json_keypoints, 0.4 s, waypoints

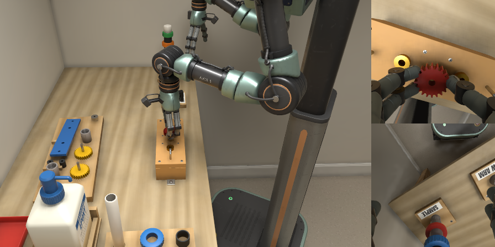R 395 -212 188, 0 0 -100, 0 100 0, 126, tips 0 -75 146, 12 74 147, -12 74 147. L 266 255 107, 0 0 -100, 70 -71 0, 30, tips 0 24 145, 12 -23 146, -12 -23 146. Base. Camera -159 991 751, 36 -72 -59, -89 -46 1
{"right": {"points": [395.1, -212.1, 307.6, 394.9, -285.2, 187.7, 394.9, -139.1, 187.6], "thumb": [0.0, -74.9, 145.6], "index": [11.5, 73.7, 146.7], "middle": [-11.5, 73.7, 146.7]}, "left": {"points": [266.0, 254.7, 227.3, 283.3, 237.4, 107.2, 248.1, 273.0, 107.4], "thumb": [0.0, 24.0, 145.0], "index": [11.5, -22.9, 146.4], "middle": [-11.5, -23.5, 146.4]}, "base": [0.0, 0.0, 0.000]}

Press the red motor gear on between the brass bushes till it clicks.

{"right": {"points": [395.3, -212.0, 307.6, 394.9, -285.1, 187.7, 394.9, -139.0, 187.5], "index": [11.5, 73.6, 146.8], "middle": [-11.5, 73.6, 146.8]}, "left": {"points": [267.8, 255.3, 225.0, 279.6, 242.7, 104.9, 254.7, 267.8, 105.1], "thumb": [0.0, -0.5, 135.0], "index": [11.5, -4.4, 139.9], "middle": [-11.5, -3.0, 139.4]}}
